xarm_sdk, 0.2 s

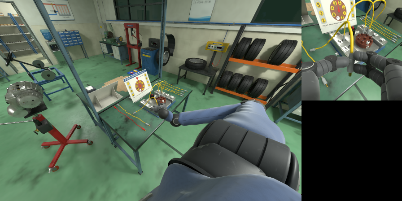R 615 -567 1073, 70 -47 -53, -50 -86 10, 7, tips 0 -17 159, 15 11 161, -15 14 160. Base. Head -40 39. Camera 119 -65 1734, 59 -49 -64, -64 -77 0
arm.set_servo_cartesian([615.3, -567.1, 1073.2, 169.0, -57.2, -21.1])
arm.set_gripper_position(40)
arm.move_thumb(0.0, -17.1, 159.2)
arm.move_index(15.2, 11.2, 160.6)
arm.move_middle(-15.2, 13.9, 160.3)
base.move(0.0, 0.0, 0.0)
head.move(-40.0, 39.5)

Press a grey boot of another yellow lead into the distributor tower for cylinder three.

arm.set_servo_cartesian([627.0, -582.0, 1068.4, 168.1, -58.5, -20.2])
arm.set_gripper_position(0)
arm.move_thumb(0.0, 1.2, 147.4)
arm.move_index(15.2, -4.5, 150.5)
arm.move_middle(-15.2, -2.0, 151.7)
head.move(-39.9, 39.5)
